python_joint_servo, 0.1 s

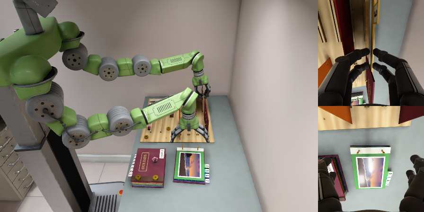R joints -17 19 56 25 42 -120 68, 606 -30 111, 5 2 -100, 99 -16 4, 126, tips 18 -88 138, 18 88 138, -18 88 138, -18 -88 138. L joints 10 56 18 20 153 99 -49, 744 304 144, 21 -3 -98, 97 -13 21, 5, tips 18 11 147, 18 -10 147, -18 -11 147, -18 10 147. Torso joints 683. Base. Camera 464 -847 904, 0 82 -57, 100 -5 -7
right.servo_j([-0.304, 0.337, 0.982, 0.438, 0.727, -2.101, 1.180])
right.gripper.move(0.126)
right.move_thumb(0.018, -0.088, 0.138)
right.move_index(0.018, 0.088, 0.138)
right.move_middle(-0.018, 0.088, 0.138)
right.move_ring(-0.018, -0.088, 0.138)
left.servo_j([0.182, 0.981, 0.321, 0.344, 2.675, 1.734, -0.851])
left.gripper.move(0.005)
left.move_thumb(0.018, 0.011, 0.147)
left.move_index(0.018, -0.010, 0.147)
left.move_middle(-0.018, -0.011, 0.147)
left.move_ring(-0.018, 0.010, 0.147)
torso.move(0.683)
base.move(0.000, 0.000, 0.000)

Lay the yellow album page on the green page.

right.servo_j([-0.286, 0.143, 1.110, 0.602, 0.749, -2.062, 1.060])
right.move_thumb(0.018, -0.089, 0.137)
right.move_index(0.018, 0.088, 0.137)
left.servo_j([0.182, 0.978, 0.325, 0.345, 2.674, 1.735, -0.852])
left.gripper.move(0.000)
left.move_thumb(0.018, 0.006, 0.147)
left.move_index(0.018, -0.005, 0.147)
left.move_middle(-0.018, -0.006, 0.147)
left.move_ring(-0.018, 0.004, 0.147)
